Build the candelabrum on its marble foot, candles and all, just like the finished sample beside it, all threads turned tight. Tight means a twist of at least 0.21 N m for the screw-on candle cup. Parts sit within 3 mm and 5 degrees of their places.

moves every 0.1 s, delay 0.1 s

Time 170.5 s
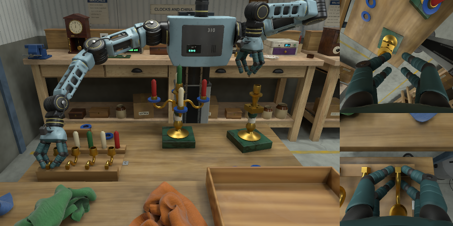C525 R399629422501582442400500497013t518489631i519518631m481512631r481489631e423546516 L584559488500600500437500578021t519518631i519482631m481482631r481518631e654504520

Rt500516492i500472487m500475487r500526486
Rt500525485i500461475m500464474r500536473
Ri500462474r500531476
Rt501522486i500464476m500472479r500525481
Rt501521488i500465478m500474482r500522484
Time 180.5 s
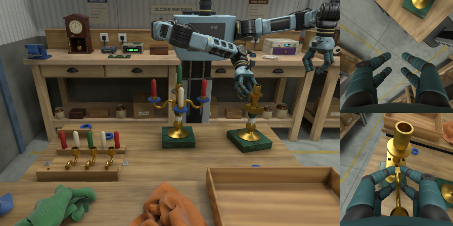C525 R591589495509569428404487476005t518492629i519513630m481508630r481499627e516530515 L656559494500600500435500576021t519518631i519482631m481482631r481518631e671516569

R501503492i501462472
R500503499i501462472
R499503501i501462472
R499502502i501463472
R500501503i501463472
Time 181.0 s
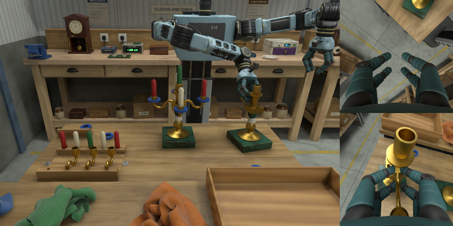C525 R592591492507568427404486477005t518492629i519513630m481508630r481499627e517531516 L656559494500600500435500576021t519518631i519482631m481482631r481518631e671516569

R500500503i501463472
R500500503i501463472
R499500502503500499500i501463472
R499499501506500497500i502463473
R498500500509499496500i502463473
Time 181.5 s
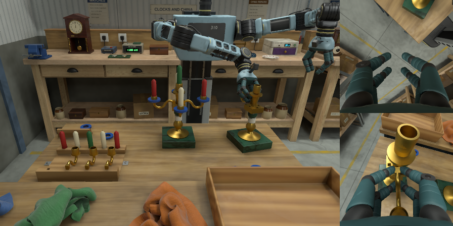C525 R593592492508569428404487477005t518492629i519513629m481508630r481499627e517531516 L656559494500600500435500576021t519518631i519482631m481482631r481518631e671516569

R498500499510499495500i502463473
R498500499508499497500i502463473
R498499500505500498500i502463473
Ri502463473
Ri502463473m500468476
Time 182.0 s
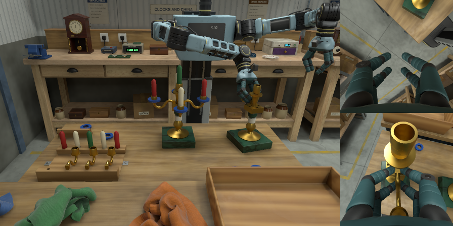C525 R592592491512576436403494475005t518492629i519513630m481508630r481499627e512532514 L656559494500600500435500576021t519518631i519482631m481482631r481518631e672516569

R499499502i502463473
Ri502463473
R498500501503500499500i502463473
R498502500506500498500i502463473
R498505499506500498500i502463473
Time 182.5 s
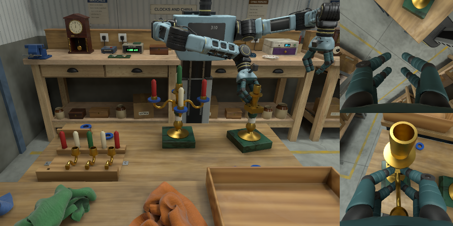C525 R592593491513578439403496475005t518492629i519513630m481508630r481499627e511532514 L656559494500600500435500576021t519518631i519482631m481482631r481518631e672516569

R498508500i502463473
R499507501i502463473
Ri502463473
Ri502463473
Ri502463473
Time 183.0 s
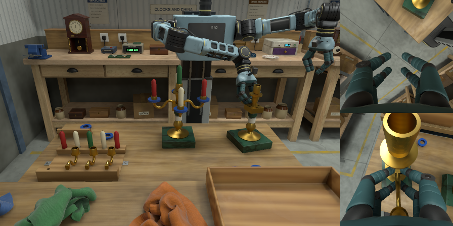C525 R592595491513580441403498475005t518492629i519513630m481508630r481499627e511534514 L656559494500600500435500576021t519518631i519482631m481482631r481518631e672516569

Ri502463473
R499500501t500518491i502467478m500472480r500523483
Rt500508497i501485493m500487493r500511494
Rt500499500i500501500m500501500r500499500
Rt500497500i500503500m500503500r500497500
Rt500495500i500504500m500505500r500495500
hold
Rm500502500
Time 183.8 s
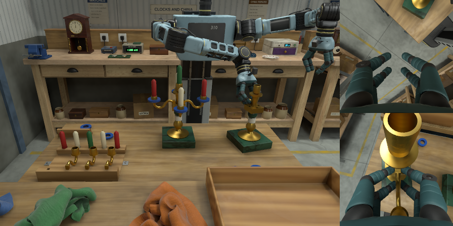C525 R592595491513580441403498475012t518489629i519517630m481511630r481496627e511534514 L656559494500600500435500576021t519518631i519482631m481482631r481518631e671516569

Ri500499500m500503500r500497501
Ri500497500
hold
Rr500499500
R499499501i500498500
hold
hold
Ri500498499
hold
hold
Ri500497499
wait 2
R498495505
R497490509
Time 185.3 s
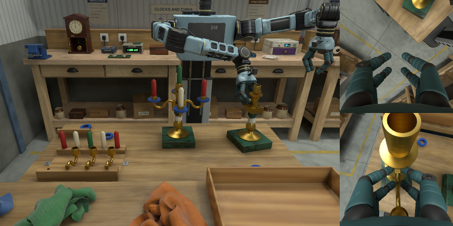C525 R592595491513580441403498475013t518486629i519515630m481515630r481492628e511534514 L656559494500600500435500576021t519518631i519482631m481482631r481518631e671516569

R496484513i500497499
R495479517
R491469523
R485459529501500500500t500499501i500501501r500497501
R473449530503500501500t500497501i500503501m500501501r500494502
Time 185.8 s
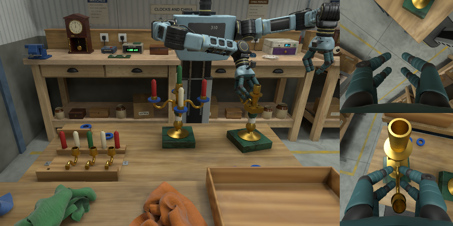C525 R591588497514580441403498475011t518486629i519513629m481515630r481491628e509530513 L656559494500600500435500576021t519518631i519482631m481482631r481518631e672516569

R462443527505500502500i500504502m500502501r500493503
R450444517507501502500t500497501i500504501r500494502
R441449507510501503500m500502501r500496502e446485497
R433457497512501503500r500497501
R428464490514500504500
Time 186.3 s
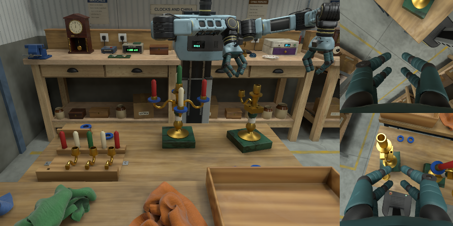C525 R571563506512585449403499475019t518483631i519517631m481517631r481484631e488520511 L656559495500600500435500576021t519518631i519482631m481482631r481518631e671516569

R424472487515501504500
R422479487517501505500
R421487493519501505500
R420495501520500506500e436502531
R422504514520500505500e439503537
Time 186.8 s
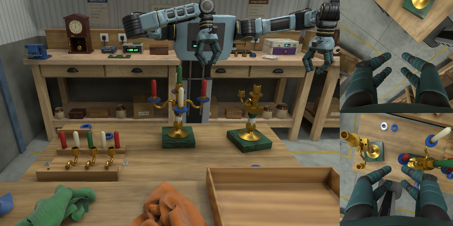C525 R538554502507596471403500475019t518482631i519518631m481518631r481483631e458521519 L656559494500600500435500576021t519518631i519482631m481482631r481518631e672516569

R425510524520500505500e444505541
R429513529518501504500
R434512528514501504500
R446509521510500503500
R460505514507500502500
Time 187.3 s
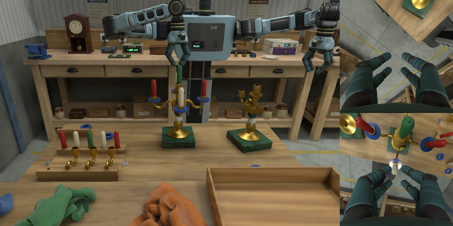C525 R510557511502600494403501475019t518482631i519518631m481518631r481483631e438524535 L656559494500600500435500576021t519518631i519482631m481482631r481518631e672516569

R477502507
hold
hold
hold
hold
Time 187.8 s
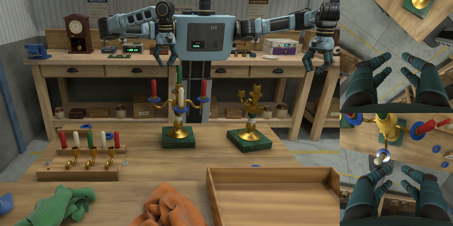C525 R499559514500600500403500475019t518482631i519518631m481518631r481483631e432526543 L656559494500600500435500576021t519518631i519482631m481482631r481518631e671516569

hold
R499495501e500495500 L499495501e500495499
R499488501e500487500 L499488501e499487499
R499479501e501480499 L500478501e499480498
R499472502e501476498 L500471502e499476498
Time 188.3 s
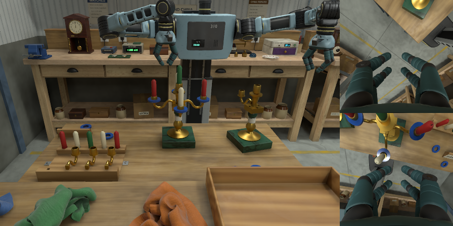C525 R499556514500600500403500475019t518482631i519518631m481518631r481483631e432524544 L656557494500600500435500576021t519518631i519482631m481482631r481518631e671514569

R500469502e501473498 L500468502e499473498
R500472501e501473498 L499472501e499473498
R500474501e501474499 L499474501e499474498
R499476501e501476499 L499475501e499475498
R499476501e500477499 L500476501e500476499
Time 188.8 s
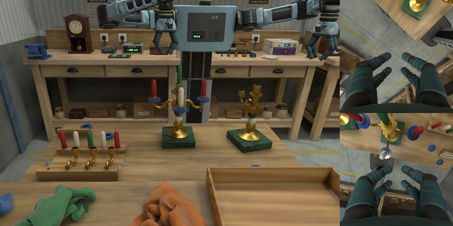C525 R499544514500600500403500475019t518482631i519518631m481518631r481483631e432513543 L656544494500600500435500576021t519518631i519482631m481482631r481518631e671503569

R499477501e500476500 L500477501e500475499
R499482501e500477500 L500482501e500477499
L499489502
R500496502
L499499501
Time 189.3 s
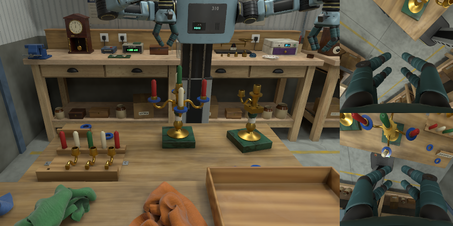C525 R499536514500600500403500475019t518482631i519518631m481518631r481483631e432503544 L656537495500600500435500576021t519518631i519482631m481482631r481518631e671493569

hold
hold
hold
R499499501
B504496495
B510490487
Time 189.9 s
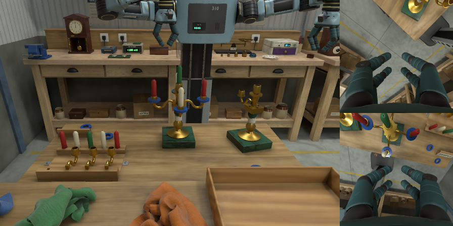C525 R499536514500600500403500475019t518482631i519518631m481518631r481483631e432503544 L656537494500600500435500576021t519518631i519482631m481482631r481518631e671493569

B518482477
L495499497 B525475467
B531468458
B536462451
B541457446
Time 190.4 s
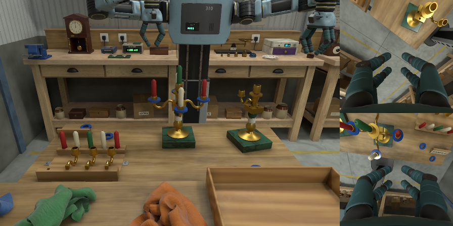C525 R482536508500600500401500484019t518482631i519518631m481518631r481483631e417503544 L636537474500600500442500582021t519518631i519482631m481482631r481518631e658493546

B544453442
B546450438
B547449436
B547449436
B545450438
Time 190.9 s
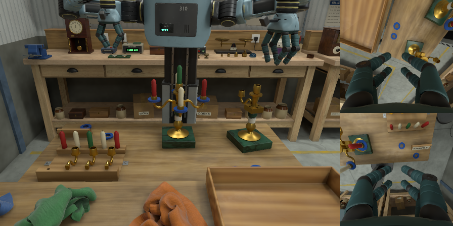C525 R439536500500600500400500506019t518482631i519518631m481518631r481483631e384503549 L582537433500600500461500592021t519518631i519482631m481482631r481518631e619493499

B543453441
B540457445
B536462451
B531468458
B525474467
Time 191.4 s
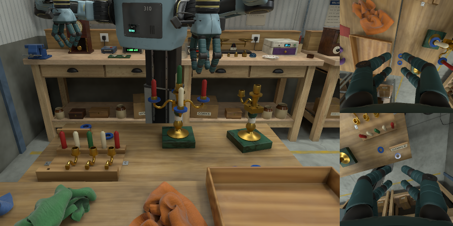C525 R393536502501600500404501528019t518482631i519518631m481518631r481483631e349503564 L517537405500600500483500599021t519518631i519482631m481482631r481518631e567493459

B518481476
B511489486
hold
hold
hold
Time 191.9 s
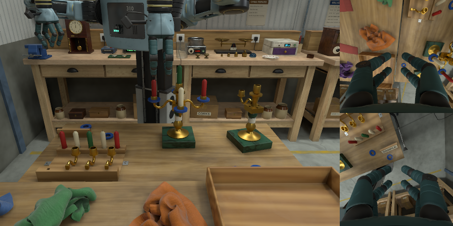C525 R380536505501600500406501534019t518482631i519518631m481518631r481483631e343503568 L498536400500600500489500599021t519518631i519482631m481482631r481518631e555493452

hold
hold
hold
hold
hold
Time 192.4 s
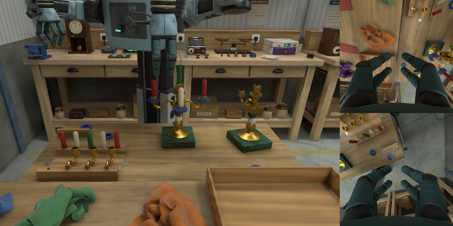C525 R381536505501600500406500534019t518482631i519518631m481518631r481483631e343503567 L499537400500600500489500599021t519518631i519482631m481482631r481518631e555493452

hold
hold
hold
hold
L492507503500498501500t500502500i500498500m500498500r500502500
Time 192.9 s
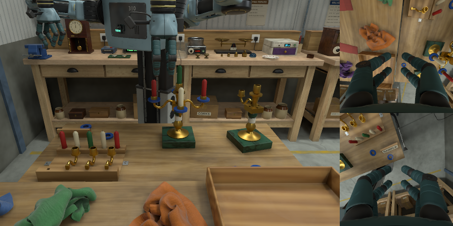C525 R382536505500600500406500534019t518482631i519518631m481518631r481483631e343503567 L500537400500600500489500599021t519518631i519482631m481482631r481518631e555493452

L484515506500496502500
L471529510499492503500t500501500
L460539512499488505500
L452548514498484506500
L447551516498481508500
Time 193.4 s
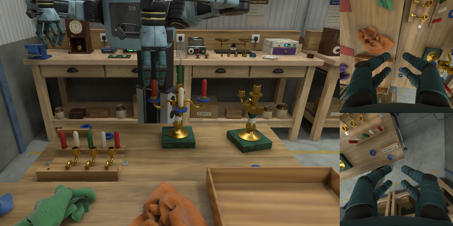C525 R382536505500600500406500534019t518482631i519518631m481518631r481483631e343503567 L491545402497600499481500598024t519520631i519480631m481480631r481520631e552495450

L446553517496477510500
L446554517495472512500e479508488
L446554518493468513500
L446554518491465514500
L445554519490464513500
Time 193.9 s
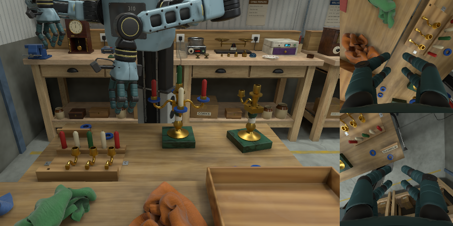C525 R382536505500600500406500534019t518482631i519518631m481518631r481483631e343503567 L467569408486598490446501584024t519520631i519480631m481480631r481520631e543498445

L444554519488464512500
L443554518488465511500
L443554518487465509500
L443554518487467507500
L444553518486469506500
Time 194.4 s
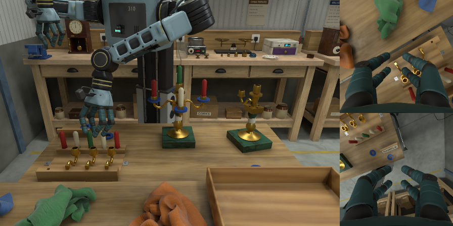C525 R382536505500600500406500534019t518482631i519518631m481518631r481483631e343503567 L440595415485591462408501540024t519520631i519480631m481480631r481520631e513511438

L445551517487472505500
L449548516488475504500
L459538514491480502500
L472527511493486501500
L485513506
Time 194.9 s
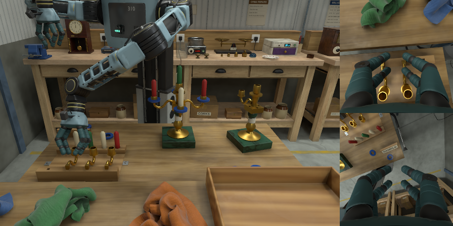C525 R381536505500600500406500534019t518482631i519518631m481518631r481483631e343503567 L420615420499584446400501504024t519520631i519480631m481480631r481520631e486528448

L495505502497497501500
hold
hold
hold
hold
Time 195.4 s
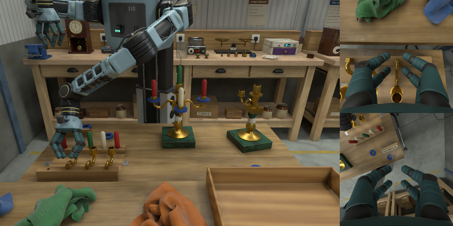C525 R381536505500600500406500534019t518482631i519518631m481518631r481483631e343503567 L416618421502582442400500497024t519520631i519480631m481480631r481520631e480532453

hold
hold
L503500500
hold
hold
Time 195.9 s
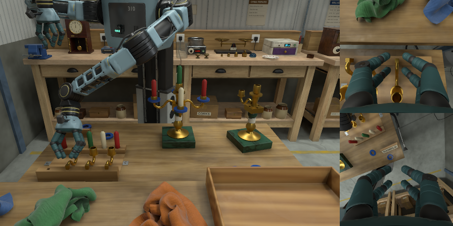C525 R381536505500600500406500534019t518482631i519518631m481518631r481483631e343503567 L416618421502582442400500498024t519520631i519480631m481480631r481520631e480532453

L501499500
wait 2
L500506503
L499514504
L499523505
L500526503500501501500
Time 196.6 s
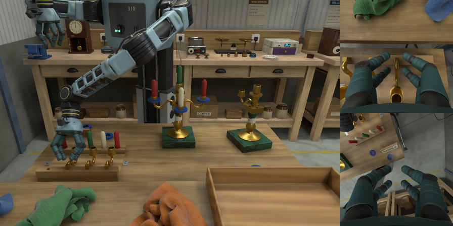C525 R381536505500600500406500534019t518482631i519518631m481518631r481483631e343503567 L416623422502582442400501497024t519520631i519480631m481480631r481520631e478535455

L501523502
L502517501
L502509501
L501503500500500500500
L501500501
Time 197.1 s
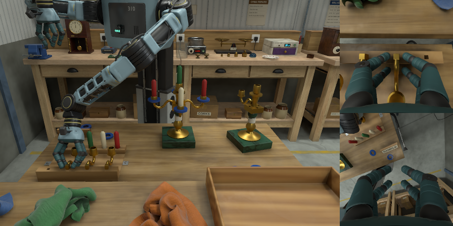C525 R381536505500600500406500534019t518482631i519518631m481518631r481483631e343503567 L416630422501582442400500498024t519520631i519480631m481480631r481520631e477539459

Lt500495500i500506500m500506500r500495500
hold
Lt500495500m500506500
Lt500495500i500506500m500506500r500495500
Lt500495500i500506500m500506500r500495500
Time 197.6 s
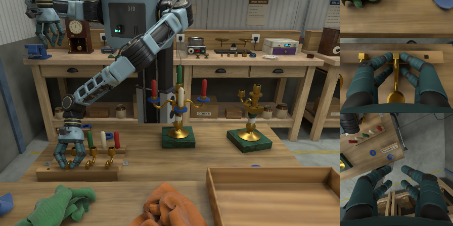C525 R381536505500600500406500534019t518482631i519518631m481518631r481483631e343503567 L415630422501582443400500498012t519514631i519486631m481486631r481515631e477539459

Lt500496500
Lt500495498i500509497m500508497r500493498
Lt500485492i500524486m500522487r500479488
Lt500478487i500534477m500531479r500470480
Lt500483492i500526485m500520488r500481489
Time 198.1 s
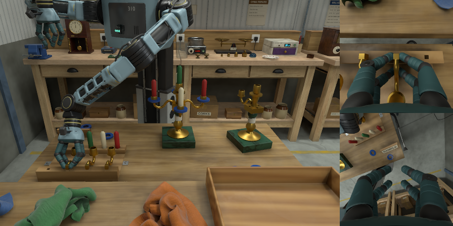C525 R381536505500600500406500534019t518482631i519518631m481518631r481483631e343503567 L416630422501582442400500498006t519511630i519489631m481495629r481506629e477539459

L501499502t500484492m500515491r500486492
Lt500480489i500530480m500519487r500481488
Lt500477487i500534477m500523484r500477485
Li500534476
L501498502t500476486i500535475m500524483r500476484
L501492502t500477487r500477485
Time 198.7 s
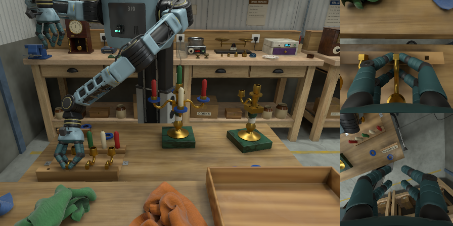C525 R381536505500600500406500534019t518482631i519518631m481518631r481483631e343503567 L416630422501582442400500498005t518511630i519489631m481497628r481504627e477540459

L501485503i500535476m500523484
L501478503r500478485
L502473503
L506466503501498500500
L513459501501495500500i500534476m500523482r500478484
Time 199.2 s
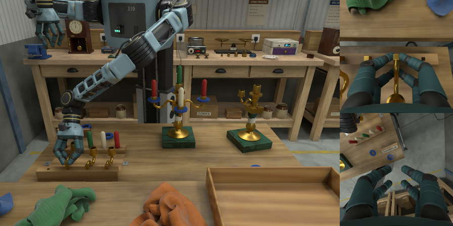C525 R381536505501600500406500534019t518482631i519518631m481518631r481483631e343503567 L416624422501582442400500498005t518511630i519489631m481499627r481502627e479536456

L527457501500489500500
L542459500500483499500t501478488i500534477r500478485
L558465501500476499500e531477478
L568472502500471499500
L574480503499468498500
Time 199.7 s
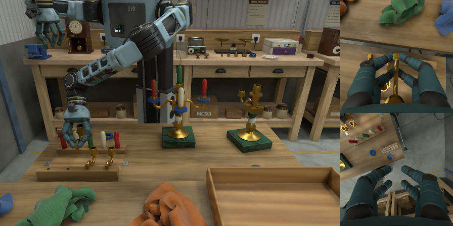C525 R381536505501600500406501534019t518482631i519518631m481518631r481483631e343503567 L431606423514582444403500476005t519511630i519489631m481496628r481503627e492523444

L576486504499466498500
L577490504500465497500
L578492505500465497500
L579494505500464497500
L579496506500463497500
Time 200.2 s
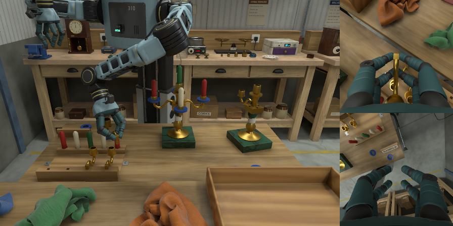C525 R381536505501600500406501534019t518482631i519518631m481518631r481483631e343503567 L461601425538581455423501437005t519511630i519489631m481497628r481503627e508522440

L578496507500463497500
L578496507501462497500
L578496508501461497500
L578495509502460497500
L578494511502459497500
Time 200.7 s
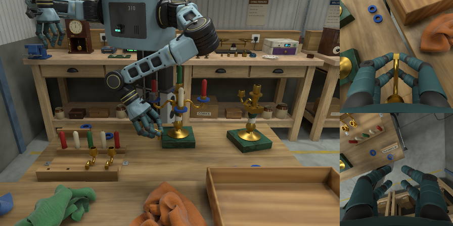C525 R382536505501600500406500534019t518482631i519518631m481518631r481483631e343503567 L499600429559579487474504404005t519511630i519489631m481496628r481503627e536520443

L578492512502458497500
L578490514502457497500
L577488515502456497500
L577487517503454498500
L576485519503453498500
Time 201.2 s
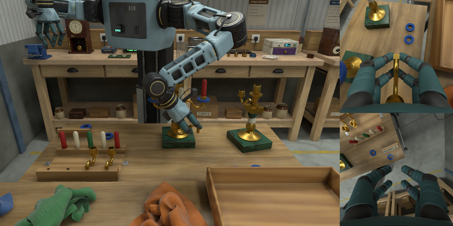C525 R382536505501600500406500534019t518482631i519518631m481518631r481483631e343503567 L529597434559577524530506405005t519511630i519489631m481497628r481503627e556517452

L576484522503453499500
L575483524504453499500
L574484527504452499500
L573485529504452500500e523490540
L572487532504453501500e519494536
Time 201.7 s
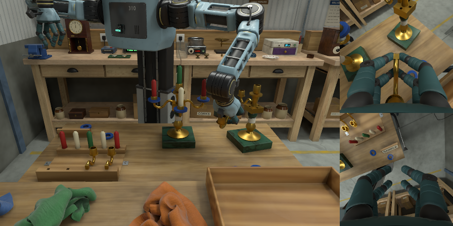C525 R382536505500600500406500534019t518482631i519518631m481518631r481483631e343503567 L565590446523574564589510456005t519511630i519489631m481497628r481503627e576509474

Re499503498 L571490534504455501500e514497530
L568495535504459501500
L562501534503465502500
L549504528502474501500
L534505520501483500500
